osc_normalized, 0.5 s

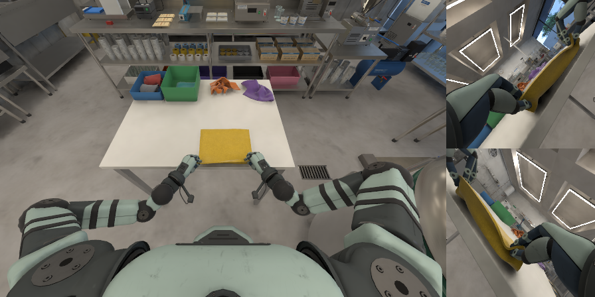R 452 -107 838, 58 33 -74, 67 33 67, 0, tips 13 31 105, 20 40 105, 5 41 106, -11 38 103. L 438 105 839, 59 -32 -74, -66 34 -67, 0, tips 13 -31 105, 17 -43 106, 4 -40 106, -10 -39 102. Base. Head 0 56. Camera 124 0 1411, 56 0 -83, 0 -100 0

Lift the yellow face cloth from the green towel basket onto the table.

[0.045, 0.008, 0.201, 0.108, 0.305, -0.070, 1.00, 0.000, 0.000, 0.000, 0.000, 0.000, 0.000, 0.000, 0.000, 0.000, 0.000, 0.000, 0.000, 0.063, -0.011, 0.209, 0.064, 0.239, 0.101, 1.00, 0.000, 0.000, 0.000, 0.000, 0.000, 0.000, 0.000, 0.000, 0.000, 0.000, 0.000, 0.000, 0.000, 0.000, 0.000, 0.000, 0.000]
